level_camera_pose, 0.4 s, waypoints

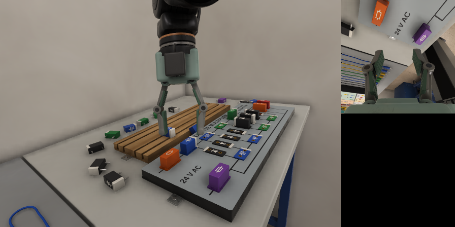R 9 130 325, -3 98 -20, 99 0 -17, 56. Base. Camera 256, -3 30 95, 100 9 0
R502532331497598480599500483056 B500500500

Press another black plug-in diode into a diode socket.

R477529340526595485585486551056
